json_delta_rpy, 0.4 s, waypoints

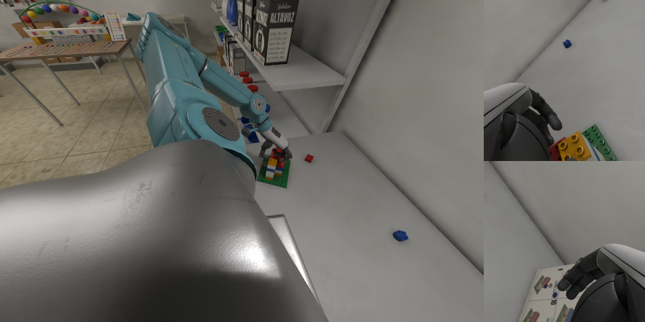R 469 -300 237, 0 0 -100, 96 29 0, 51, tips 15 14 124, 21 80 125, 4 79 125. L 298 457 113, -8 -13 -99, -89 45 1, 25, tips 17 -19 106, 16 -75 108, 6 -44 74. Base. Head 78 49. Camera 91 77 584, 14 65 -75, 98 -21 0

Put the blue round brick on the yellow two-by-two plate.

{"right": {"position": {"x": 0.0, "y": -0.1, "z": -0.1}, "thumb": {"thumb_x": -0.1, "thumb_y": -0.8, "thumb_z": -0.4}, "index": {"index_x": 0.0, "index_y": 0.5, "index_z": 0.1}, "middle": {"middle_x": 0.0, "middle_y": 0.2, "middle_z": 0.0}}, "left": {"position": {"x": 88.9, "y": -106.1, "z": 34.1}, "rotation": {"roll": 2.3, "pitch": -0.9, "yaw": 1.4}, "grip": 0.27, "thumb": {"thumb_x": -0.1, "thumb_y": 0.1, "thumb_z": -0.1}, "index": {"index_x": -0.1, "index_y": 0.1, "index_z": 0.0}, "middle": {"middle_x": 0.0, "middle_y": -0.1, "middle_z": -0.7}}, "base": {"forward": 0.0, "left": 0.1, "turn_left": 0.0}}
